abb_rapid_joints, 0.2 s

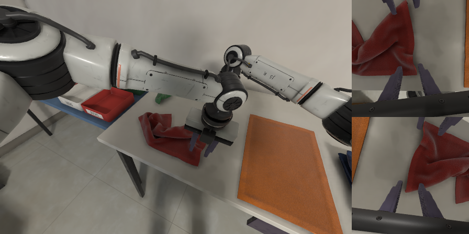R joints 79 29 -72 69 -94 96 56, 559 -170 879, -6 16 -99, 30 95 13, 42. L joints 108 -11 -110 81 103 -75 62, 422 -99 880, 15 7 -99, -41 -90 -13, 41. Torso joints 314. Base. Head -3 43. Camera 153 -5 1289, 73 -4 -68, -5 -100 0
T_ROB_R: MoveAbsJ [79.3,29.0,-71.5,68.7,-94.3,96.1,55.6], vmax, fine, tool0;
T_ROB_R: g_MoveTo 42.1;
T_ROB_L: MoveAbsJ [107.8,-10.5,-109.8,80.9,103.0,-74.8,62.4], vmax, fine, tool0;
T_ROB_L: g_MoveTo 40.9;
Set_torso [314.4];
Set_base [0.0,0.0,0.0];
Set_head [-3.0,43.1];

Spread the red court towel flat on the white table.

T_ROB_R: MoveAbsJ [79.2,28.8,-71.8,68.6,-94.6,96.0,55.3], vmax, fine, tool0;
T_ROB_L: MoveAbsJ [107.4,-10.8,-109.9,80.6,102.7,-74.4,62.7], vmax, fine, tool0;
Set_head [-2.9,43.0];
